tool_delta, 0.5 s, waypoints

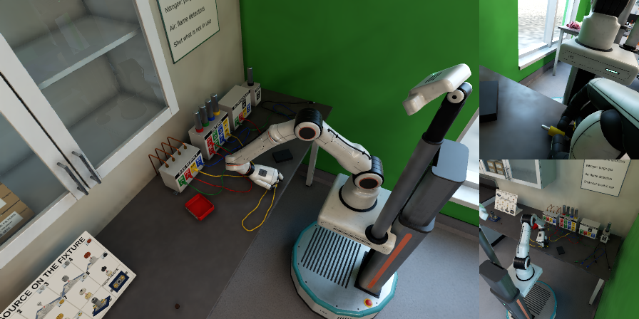R 88 1211 955, 21 91 35, 92 -7 -38, 0, tips 25 53 153, 26 82 154, 9 63 90, -14 59 80, -31 59 72. Base. Camera 2049, -5 73 68, 100 7 0

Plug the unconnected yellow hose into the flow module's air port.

R500500500t504531482i506471481m500502499r499501499l500500500 B500500500
